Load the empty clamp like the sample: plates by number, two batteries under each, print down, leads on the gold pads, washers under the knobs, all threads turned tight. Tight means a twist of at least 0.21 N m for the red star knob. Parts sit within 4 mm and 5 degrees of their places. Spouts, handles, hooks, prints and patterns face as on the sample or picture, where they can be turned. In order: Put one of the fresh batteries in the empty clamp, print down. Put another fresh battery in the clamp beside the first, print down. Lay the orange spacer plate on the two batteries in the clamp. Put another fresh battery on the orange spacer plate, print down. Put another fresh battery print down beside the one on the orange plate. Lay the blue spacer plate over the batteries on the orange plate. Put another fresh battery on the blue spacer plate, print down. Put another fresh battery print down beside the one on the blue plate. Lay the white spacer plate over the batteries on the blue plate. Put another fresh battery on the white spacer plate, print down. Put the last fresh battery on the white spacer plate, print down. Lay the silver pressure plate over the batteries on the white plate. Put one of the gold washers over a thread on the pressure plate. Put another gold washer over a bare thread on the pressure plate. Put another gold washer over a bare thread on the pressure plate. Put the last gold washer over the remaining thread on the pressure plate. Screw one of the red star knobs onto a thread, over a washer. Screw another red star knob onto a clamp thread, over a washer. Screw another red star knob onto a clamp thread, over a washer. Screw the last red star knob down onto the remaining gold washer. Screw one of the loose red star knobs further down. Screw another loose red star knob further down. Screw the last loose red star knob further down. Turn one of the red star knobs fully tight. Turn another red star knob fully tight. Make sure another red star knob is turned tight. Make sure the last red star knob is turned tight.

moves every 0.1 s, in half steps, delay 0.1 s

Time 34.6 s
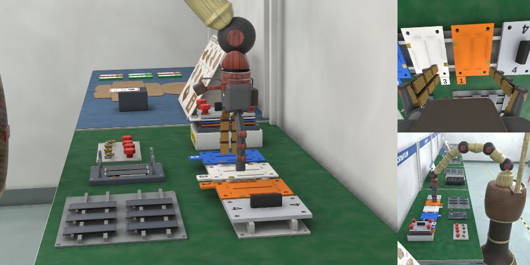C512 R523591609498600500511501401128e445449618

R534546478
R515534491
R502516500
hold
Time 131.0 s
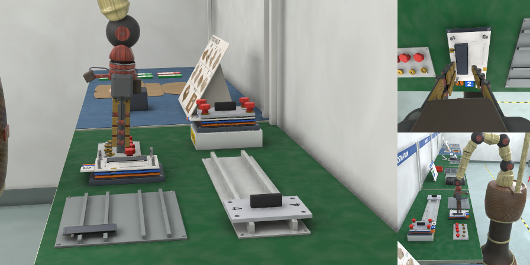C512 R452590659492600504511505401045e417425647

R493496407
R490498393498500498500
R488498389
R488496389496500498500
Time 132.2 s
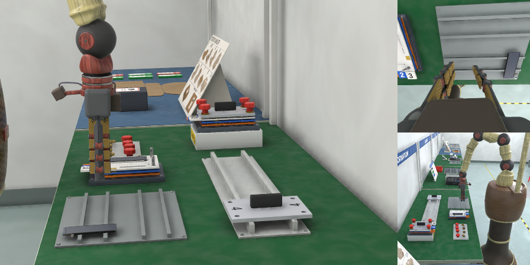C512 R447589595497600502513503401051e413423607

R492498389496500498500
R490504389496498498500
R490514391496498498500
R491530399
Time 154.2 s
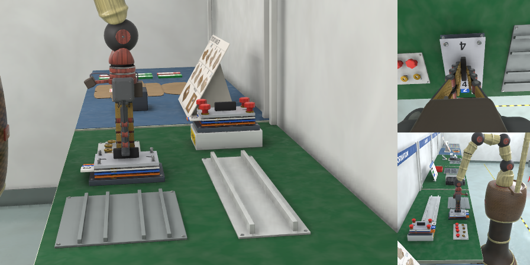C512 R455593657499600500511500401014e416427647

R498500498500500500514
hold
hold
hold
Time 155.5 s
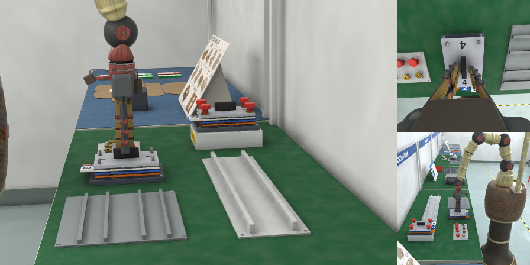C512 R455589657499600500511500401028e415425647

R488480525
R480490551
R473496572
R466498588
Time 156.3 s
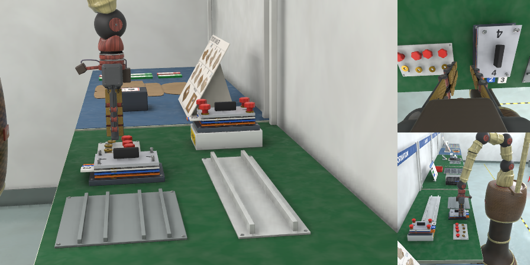C512 R445588684499600499511499401036e408423662

R471554574
R476542550
R486524527
R493508510
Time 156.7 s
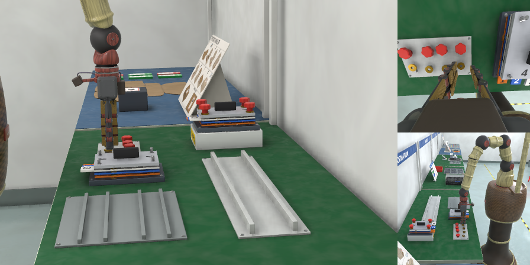C512 R440598698499600499511499401036e408432674

hold
hold
hold
hold
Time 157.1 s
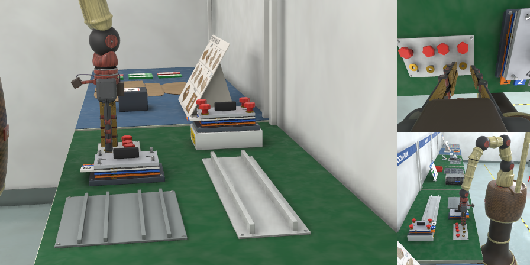C512 R439599699499600500511500401036e408433675

hold
R500506498
R500514498
R500518498
R500514498
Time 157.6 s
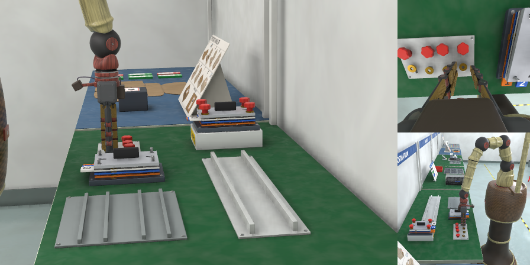C512 R440601699499600500511500401036e409435676

R500508498
R498504498
hold
hold
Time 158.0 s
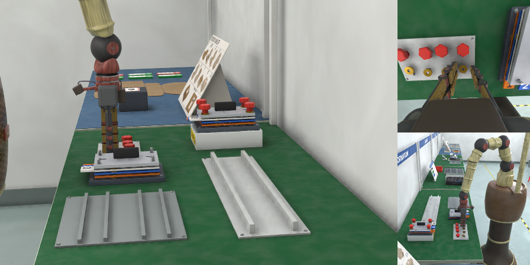C512 R440603699499600500511500401036e410437677

R498496498500500500478
hold
hold
hold
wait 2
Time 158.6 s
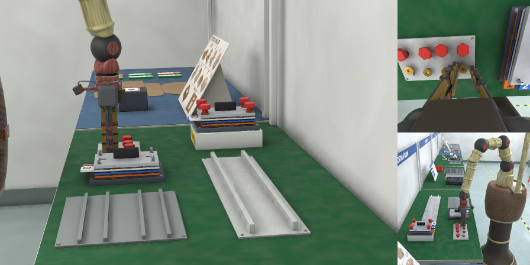C512 R440603699499600499511500401028e410437677

hold
hold
hold
R498496498500500498490
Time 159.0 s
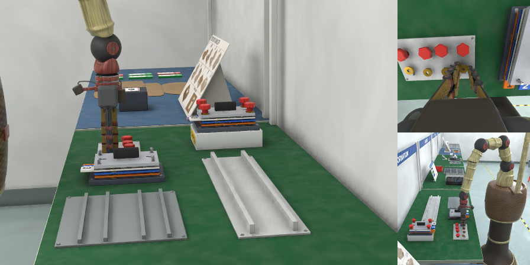C512 R440603699499600499511500401022e410437677

hold
hold
hold
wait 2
R498488498
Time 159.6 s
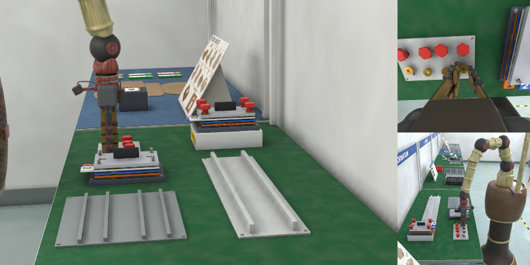C512 R440603699499600499511499401022e410437677

R498478498
R500454498
R500436496
R497434482
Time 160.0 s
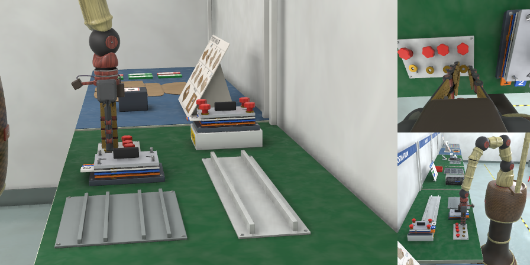C512 R440598699500600500511500401022e408433676

R495448462500500502500
R493470433
R494486411
R491496395
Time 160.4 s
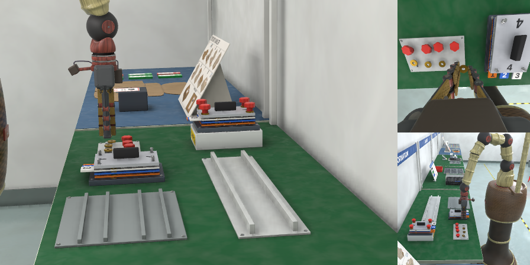C512 R439589690499600500512500401022e405424669

R491496395
R489498407
R491498427
R495500456
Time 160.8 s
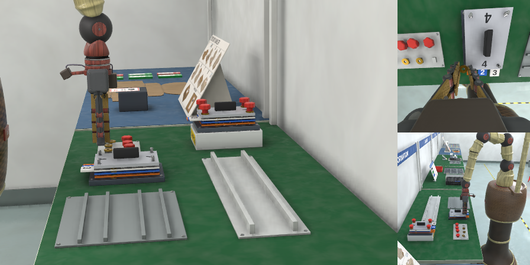C512 R438589670499600501511501401022e407421657

R498504478
R499506492
R498504498
hold
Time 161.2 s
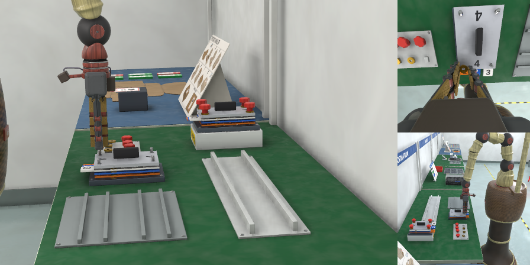C512 R438590666499600500511500401022e408422654

hold
hold
hold
hold
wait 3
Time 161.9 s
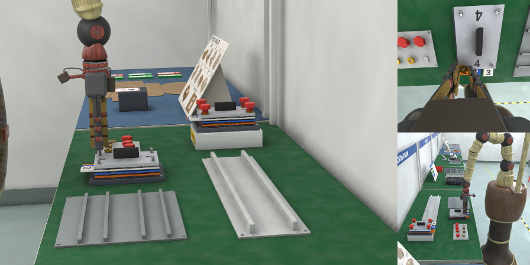C512 R437590666499600500511500401022e408422654

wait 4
R498500498
R498504498
R498506498
R498506498
hold
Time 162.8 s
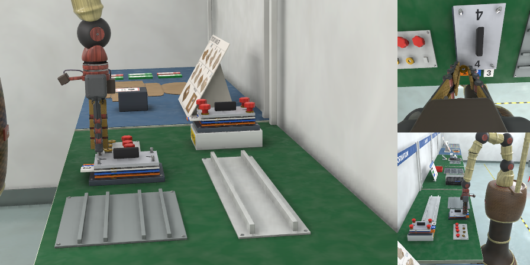C512 R437592666499600500511500401022e409423654

hold
hold
R498504498
R498510498
R498510498
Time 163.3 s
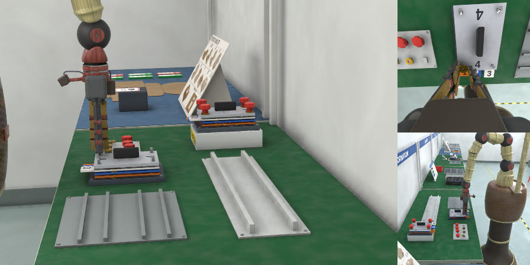C512 R437593666499600500511500401022e409424654

R498506498
hold
hold
hold
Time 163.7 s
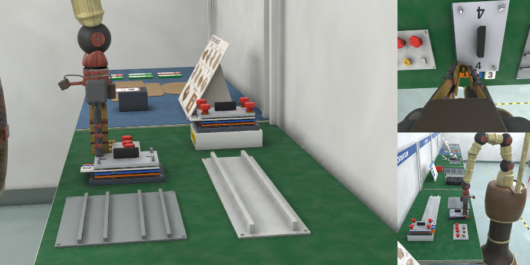C512 R438595666499600500511500401022e410426655

R498498498500500500515
hold
hold
hold
hold
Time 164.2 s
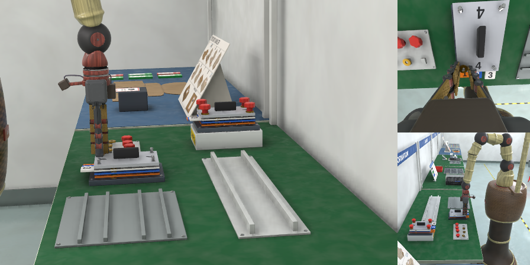C512 R438595666499600500511500401023e410426655

hold
hold
hold
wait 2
R498490498
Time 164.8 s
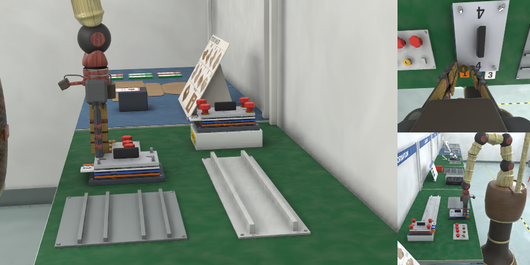C512 R437595666499600499511500401036e410426655

R498478498e488488495
R500462500e478474492
R498452502
R499458512
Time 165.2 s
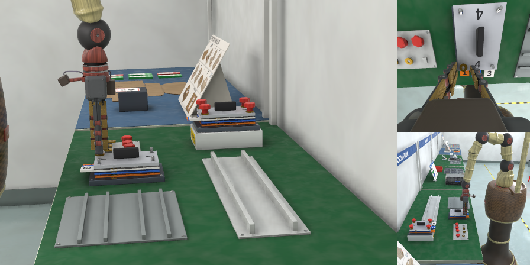C512 R437591666499600500511500401037e408423654

R498478526
R498492552
R499496576
R497498594
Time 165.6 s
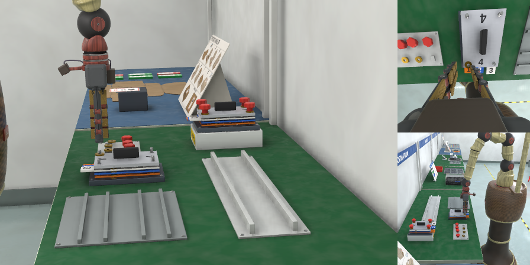C512 R437586671499600499511500401037e404419656

R497500604
R495514604
R497530602
R495546594
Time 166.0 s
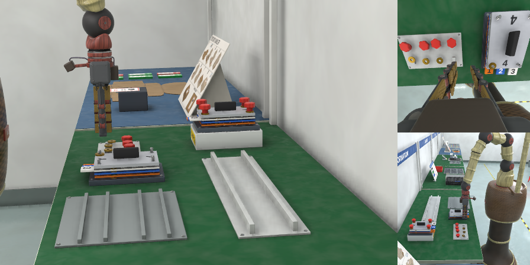C512 R437587692499600499511499401037e403422669

R496554582
R496544556
R498526532
R499508512
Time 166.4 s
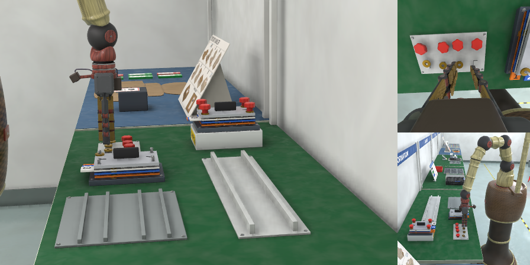C512 R436597709499600498511498401037e404433681

hold
hold
hold
hold
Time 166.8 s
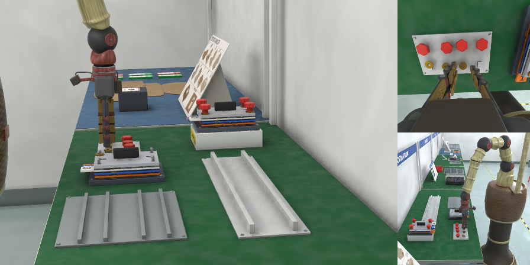C512 R436599711499600499511499401037e405434682

hold
R500504500
R500514498
R500518498
